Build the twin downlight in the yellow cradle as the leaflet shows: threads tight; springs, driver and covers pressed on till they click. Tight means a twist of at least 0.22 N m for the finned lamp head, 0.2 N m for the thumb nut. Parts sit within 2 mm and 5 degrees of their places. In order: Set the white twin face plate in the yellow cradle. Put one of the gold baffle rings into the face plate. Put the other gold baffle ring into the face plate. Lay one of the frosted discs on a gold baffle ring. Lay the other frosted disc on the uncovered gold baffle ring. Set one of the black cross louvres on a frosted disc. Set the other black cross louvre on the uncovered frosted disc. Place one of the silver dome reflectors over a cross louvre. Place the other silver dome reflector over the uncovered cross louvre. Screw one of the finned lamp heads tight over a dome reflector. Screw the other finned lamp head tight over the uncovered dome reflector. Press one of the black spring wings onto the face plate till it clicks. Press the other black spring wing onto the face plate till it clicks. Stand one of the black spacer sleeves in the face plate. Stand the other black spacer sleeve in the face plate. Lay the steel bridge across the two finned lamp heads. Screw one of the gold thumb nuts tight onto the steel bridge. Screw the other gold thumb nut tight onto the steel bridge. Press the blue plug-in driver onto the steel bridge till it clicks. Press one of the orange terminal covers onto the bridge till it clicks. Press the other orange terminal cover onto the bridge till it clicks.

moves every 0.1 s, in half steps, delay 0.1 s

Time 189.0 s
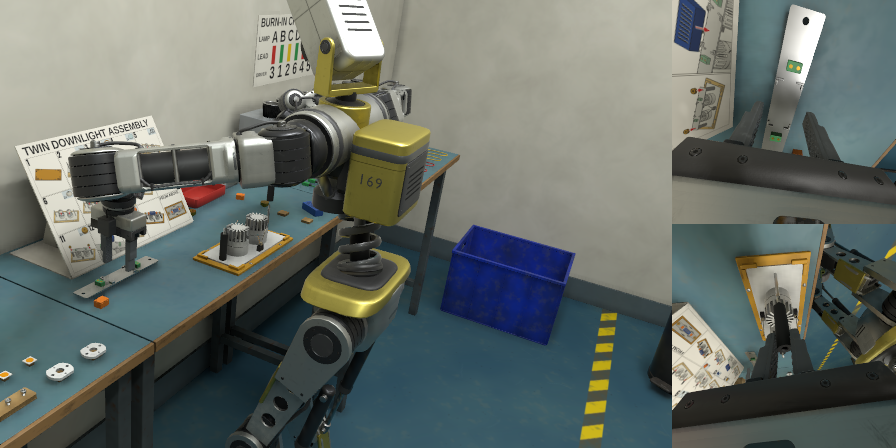C522 R472640636487588455596500473017e548586680 L399671558500600500590500457052e412593491

R499512498498500501500
R499512498
R500510500
R500508500
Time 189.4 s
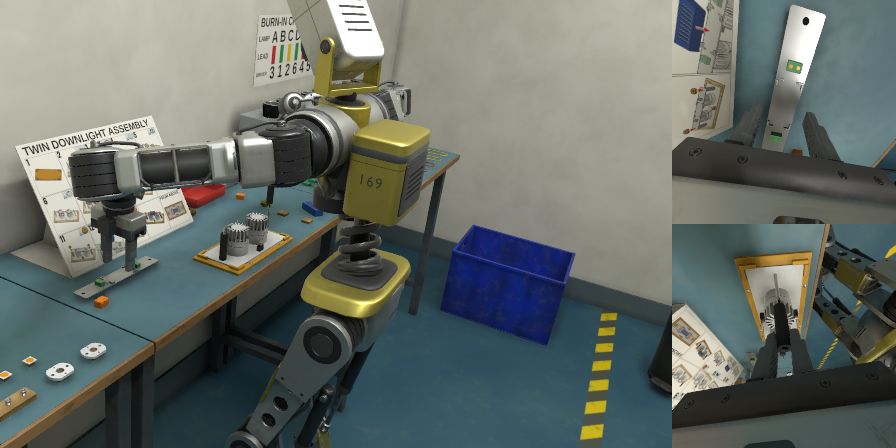C522 R472642635487588454596500473017e548587680 L399671558500600500590500457052e412593491

R500508500
R500508500
R500508500
hold
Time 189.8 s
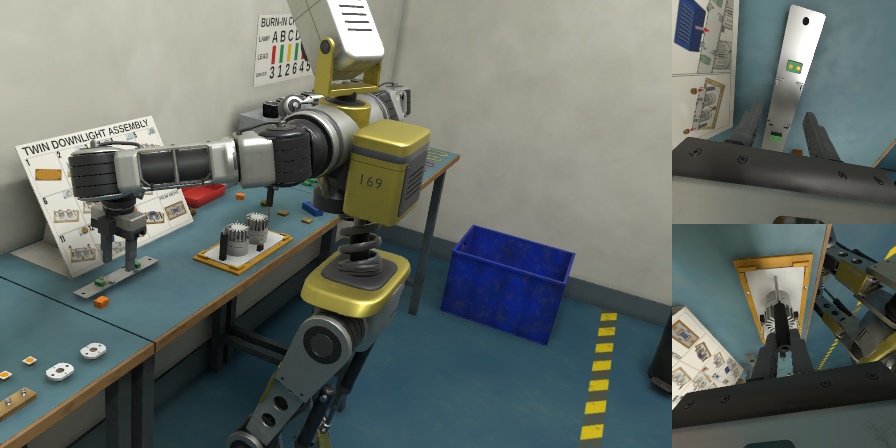C522 R472644635487588454596500473017e548587680 L399671558500600500590500457052e412593491

hold
hold
R500512500
R500526500
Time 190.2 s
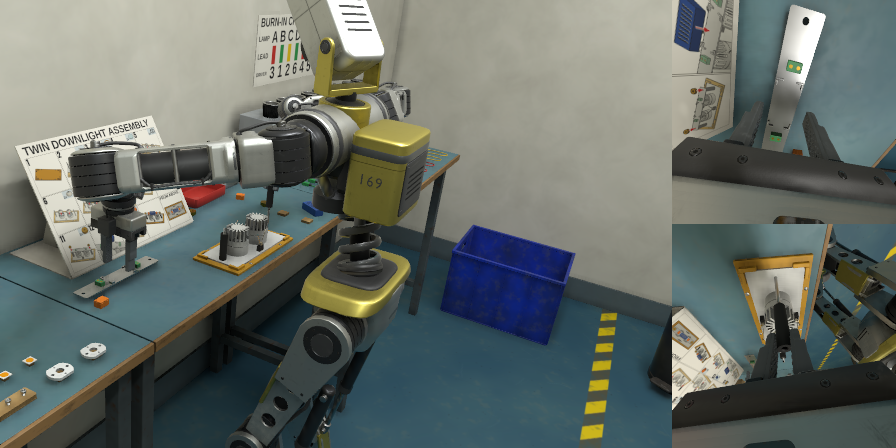C522 R472645635487588454596500472017e548587680 L399671558500600500590500457052e412593491

R500540500
R500550500
R500554500
R500552500
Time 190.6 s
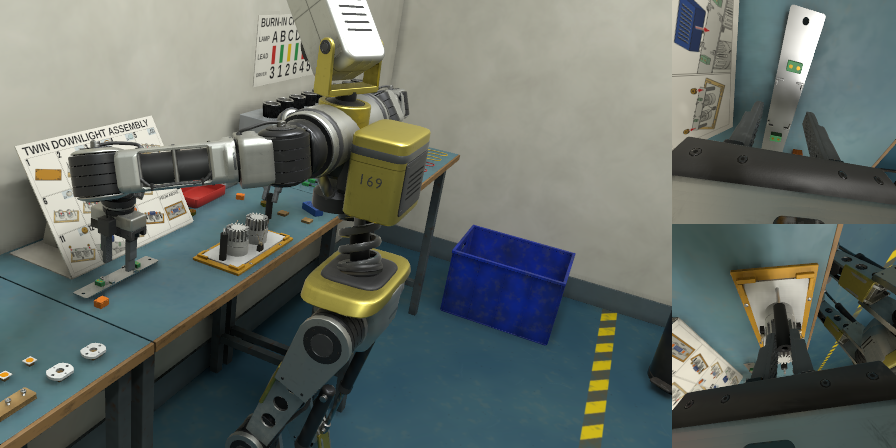C522 R472654635487588454596500473017e547589680 L399671558500600500590500457052e412593491

R500544500
R500532500
R500520500
R500512500
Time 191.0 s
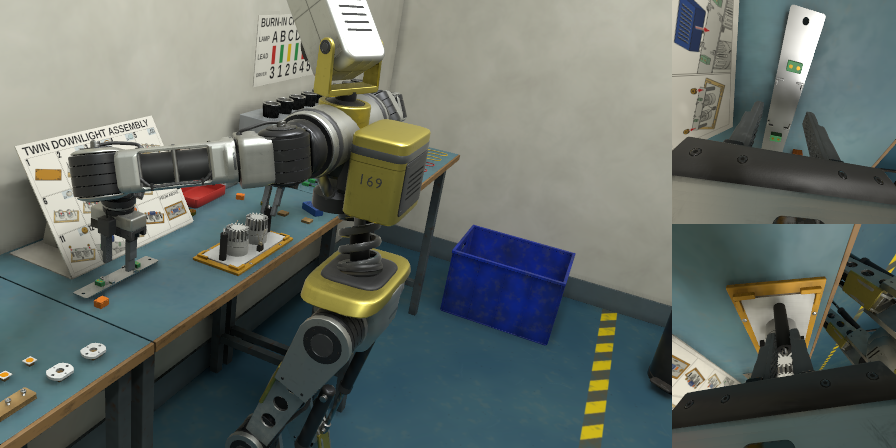C522 R472663635487588454596500473017e545592680 L399671558500600500590500457052e412593491

R500506500
hold
hold
R500502500500500500515
R500502500500500500511
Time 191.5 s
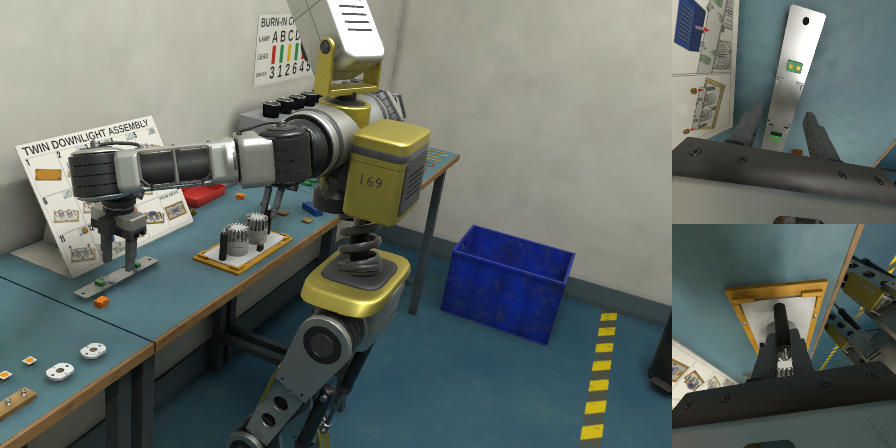C522 R472664635487588454596500472017e545593680 L399671558500600500590500457052e412593491

hold
hold
R500486500 L500504500
R500462500 L499510498
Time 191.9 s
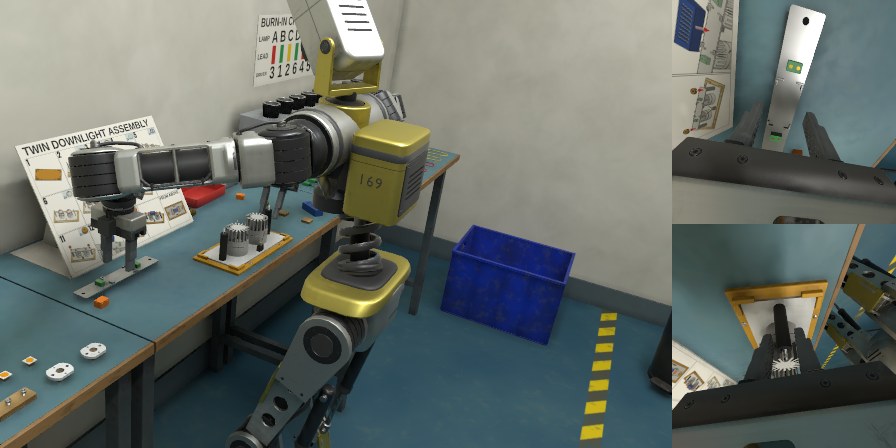C522 R472664635487588454596500473028e545593680 L399671558500600500590500457052e412593491

R498438512504500500500 L499520498499502498500
R494420528508500499500 L500530500
R485432560516500496500 L500532500
R476466591527500492500 L500524500
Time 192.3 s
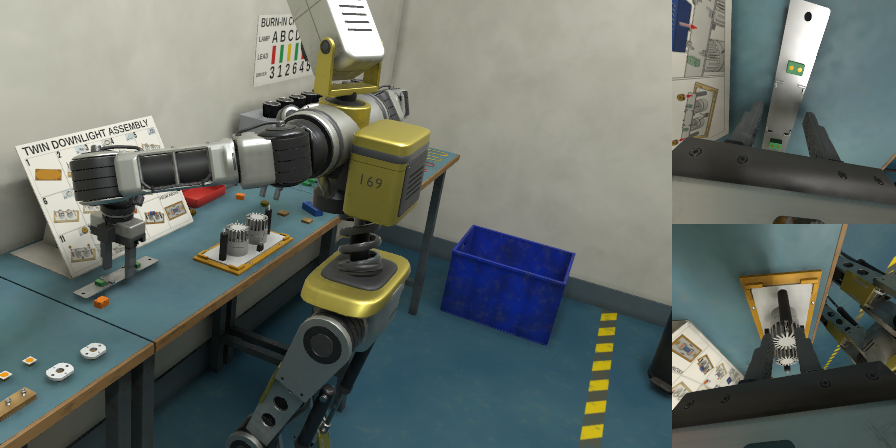C522 R471650640487590459596501472028e547589680 L399676558501600500590499457052e412595492

R471494612534500489500e462506506 L498512501
R470506619538500487500e454502508
R471508617537500490500e455508505 L500502500500500500460
R472506610535500491500e458510503 L502500499500500500460
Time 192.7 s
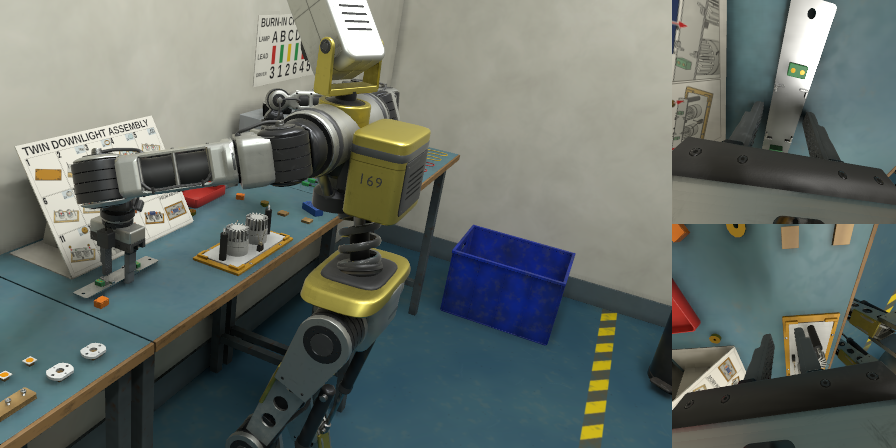C522 R465648664495598482596500473028e540589681 L398678558500600500590500457052e412597493

R478514586527500492500 L502500499500500500460
R486522553517500495500 L500500500500498500490
R495522526 L498500501500498500490
R497512510504500500500 L500500500500500500490
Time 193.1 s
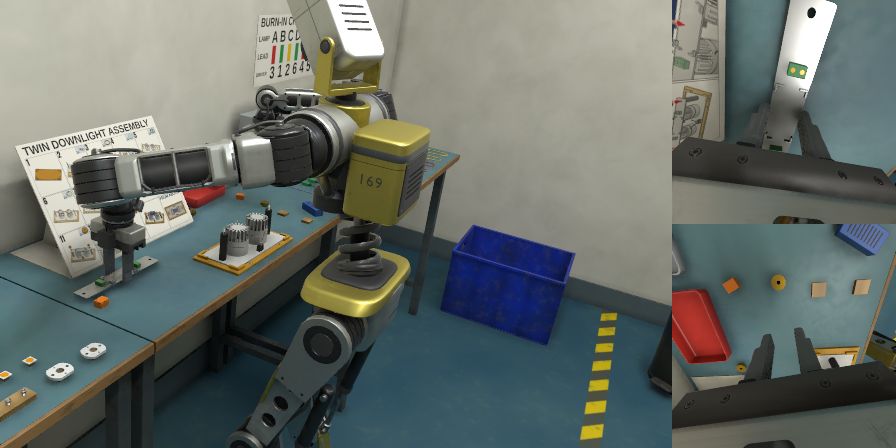C522 R461650679499600498596500473028e533591682 L398678558501600500590499457038e412597493

hold
hold
hold
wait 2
L503472501
